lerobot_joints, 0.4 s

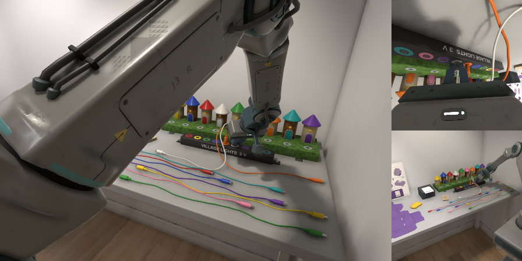R joints 39 49 20 89 45 25 -92, 709 -193 902, 60 27 -75, -41 91 -1, 10. Torso joints 512. Base. Camera -2 -196 1228, 90 19 -38, 22 -98 3
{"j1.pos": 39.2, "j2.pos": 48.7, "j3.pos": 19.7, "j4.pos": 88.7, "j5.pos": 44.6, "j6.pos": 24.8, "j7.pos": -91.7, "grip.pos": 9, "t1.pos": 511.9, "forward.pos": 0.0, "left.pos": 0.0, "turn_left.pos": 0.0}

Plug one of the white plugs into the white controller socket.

{"j1.pos": 38.0, "j2.pos": 48.2, "j3.pos": 18.2, "j4.pos": 88.3, "j5.pos": 43.6, "j6.pos": 25.8, "j7.pos": -89.8, "grip.pos": 0, "t1.pos": 511.0, "forward.pos": 0.0, "left.pos": 0.0, "turn_left.pos": 0.0}
